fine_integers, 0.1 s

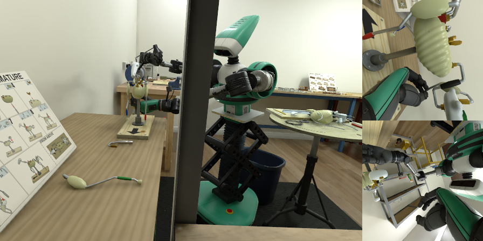R 495 -195 1193, 54 75 38, -64 66 -40, 18, tips 15 30 124, 24 64 125, 7 63 125, -10 40 66, -21 39 59. L 630 -123 981, 28 -92 26, -91 -18 37, 1, tips 15 -39 124, 24 -54 125, 6 -55 125, -10 -43 56, -22 -42 51. Base. Camera 1108 967 1190, -56 -78 -26, -82 57 7
49531,-19453,119255,-7620,9111,4450,1821,1479,3022,12414,2407,6370,12549,665,6315,12504,-978,4033,6587,-2112,3868,5932,63012,-12323,98099,12871,-6033,12417,72,1484,-3875,12425,2397,-5373,12486,592,-5522,12492,-977,-4326,5564,-2201,-4183,5111,0,0,0

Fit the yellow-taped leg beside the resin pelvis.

49524,-19439,119255,-7622,9111,4451,1818,1485,3003,12418,2405,6377,12548,667,6322,12501,-983,4043,6549,-2141,3892,5844,63027,-12326,98052,12872,-6032,12418,0,1730,-5086,12019,2256,-4731,12239,604,-4970,12245,-990,-4265,5582,-2168,-4183,5111,0,1,0
